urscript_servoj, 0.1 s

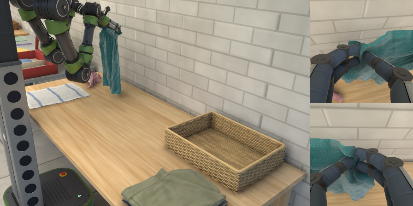R joints -29 16 142 13 -99 101, 533 -15 436, 84 -5 -54, 3 -99 13, 0, tips 0 -18 143, 12 -2 145, -12 -2 143. L joints 10 17 143 64 -108 98, 530 156 438, 76 -22 -61, -24 -97 5, 0, tips 0 9 145, 12 -8 146, -12 -8 147. Torso joints 670. Base. Camera -402 -1614 777, 56 73 -41, 80 -60 2
servoj([-0.5044, 0.2827, 2.4824, 0.2247, -1.7272, 1.7614]) # right
rq_move(255) # right
set_thumb([0.000, -0.018, 0.143]) # right
set_index([0.012, -0.002, 0.145]) # right
set_middle([-0.012, -0.002, 0.143]) # right
servoj([0.1716, 0.2903, 2.4976, 1.1083, -1.8848, 1.7137]) # left
rq_move(255) # left
set_thumb([0.000, 0.009, 0.145]) # left
set_index([0.012, -0.008, 0.146]) # left
set_middle([-0.012, -0.008, 0.147]) # left
set_torso([0.670])
set_base([0.000, 0.000, 0.0000])

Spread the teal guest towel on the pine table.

set_thumb([0.000, 0.003, 0.133]) # right
set_index([0.012, -0.019, 0.135]) # right
set_middle([-0.012, -0.016, 0.135]) # right
set_thumb([0.000, -0.018, 0.129]) # left
set_index([0.012, 0.012, 0.136]) # left
set_middle([-0.012, 0.013, 0.135]) # left
